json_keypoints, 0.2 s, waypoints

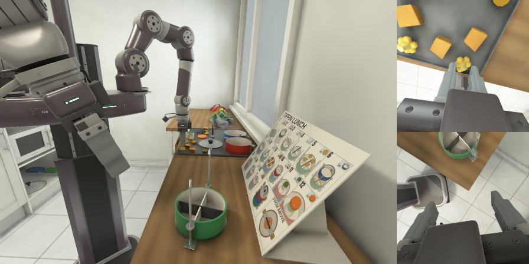R 484 -5 1120, -2 36 -93, 100 4 0, 94. L 54 420 915, 0 -1 -100, 83 -55 0, 24. Base. Camera 797 -52 1250, -75 59 -30, 61 79 1
{"right": {"points": [486.0, -47.9, 1231.9, 427.2, -6.9, 1120.1, 541.1, -2.2, 1120.0]}, "left": {"points": [53.9, 421.2, 1034.7, 72.1, 408.4, 914.8, 35.7, 432.5, 914.6]}, "base": [0.0, 0.0, 0.000]}

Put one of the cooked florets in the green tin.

{"right": {"points": [486.2, -48.2, 1231.8, 427.2, -7.2, 1120.0, 541.1, -2.5, 1119.8]}, "left": {"points": [54.0, 420.6, 1022.5, 72.2, 408.4, 902.5, 35.8, 432.5, 902.5]}, "base": [0.1, -0.1, 0.000]}
